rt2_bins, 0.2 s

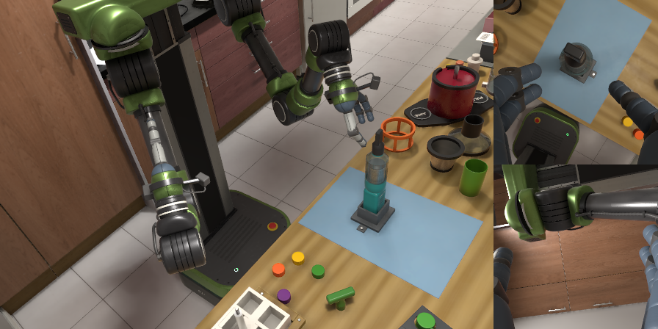R 336 -390 1186, -81 58 -2, -3 -8 -100, 126, tips 0 -75 146, 12 74 147, -12 74 147. L 630 -8 1085, 36 20 -91, 35 -93 -7, 68, tips 0 43 145, 12 -42 146, -12 -42 147. Base. Camera 976 -772 1745, -53 53 -66, 79 60 -15

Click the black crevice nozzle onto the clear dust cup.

0 128 128 128 128 128 128 0 128 128 128 128 128 128 128 128 128 115 124 136 136 109 127 114 128 128 128 128 128 128 128 128 128 128 128 128
